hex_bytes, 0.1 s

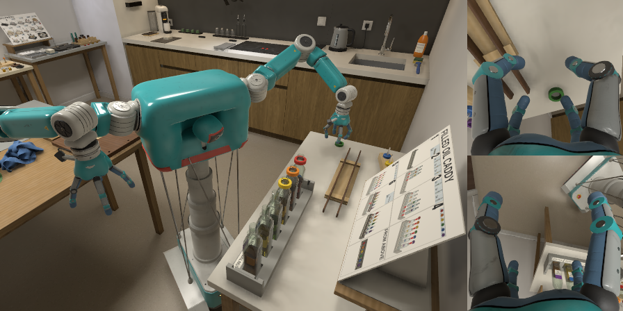R -350 487 540, 0 100 0, 87 -1 50, 126, tips 0 -73 123, 72 0 123, 0 72 123, -72 0 123. L 480 680 1140, -2 100 0, -99 -2 12, 72, tips 0 42 123, 42 0 123, 0 -42 123, -43 0 123. Base. Camera 1627, -1 57 82, 100 2 0

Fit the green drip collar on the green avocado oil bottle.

8008008008008008000008008008008008008008008008008008008006FA7508A480980B7B76E6800800800800800800800800800800800800800800800
